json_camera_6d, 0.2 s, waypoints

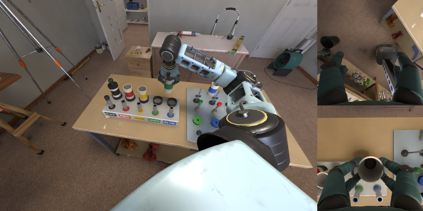R 58 -143 597, 7 29 95, 99 13 -11, 36, tips 19 -25 130, 19 27 131, -19 26 131, -19 -23 130. L -520 138 229, 0 62 79, 81 -46 36, 112, tips 19 66 131, 19 -66 131, -19 -66 131, -19 66 131. Base. Head -35 52. Camera 589, 0 -62 -79
{"right": {"position": [0.058, -0.143, 0.597], "rotation": [0.153, -0.948, 0.278, 0.986, 0.127, -0.109], "gripper": 0.036, "thumb": [0.019, -0.025, 0.130], "index": [0.019, 0.027, 0.131], "middle": [-0.019, 0.026, 0.131], "ring": [-0.019, -0.023, 0.130]}, "left": {"position": [-0.520, 0.138, 0.229], "rotation": [-0.580, -0.641, 0.502, 0.815, -0.456, 0.358], "gripper": 0.112, "thumb": [0.019, 0.066, 0.131], "index": [0.019, -0.066, 0.131], "middle": [-0.019, -0.066, 0.131], "ring": [-0.019, 0.066, 0.131]}, "base": [0.000, 0.000, 0.000], "head": [-0.619, 0.906]}

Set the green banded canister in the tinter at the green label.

{"right": {"position": [0.008, -0.112, 0.594], "rotation": [0.150, -0.948, 0.281, 0.987, 0.126, -0.102], "gripper": 0.021, "thumb": [0.018, -0.013, 0.128], "index": [0.020, 0.008, 0.126], "middle": [-0.018, 0.007, 0.125], "ring": [-0.018, -0.007, 0.125]}, "left": {"position": [-0.520, 0.138, 0.229], "rotation": [-0.580, -0.642, 0.501, 0.815, -0.457, 0.357], "gripper": 0.112, "thumb": [0.019, 0.066, 0.131], "index": [0.019, -0.066, 0.131], "middle": [-0.019, -0.066, 0.131], "ring": [-0.019, 0.066, 0.131]}, "base": [0.000, 0.000, 0.000], "head": [-0.619, 0.906]}
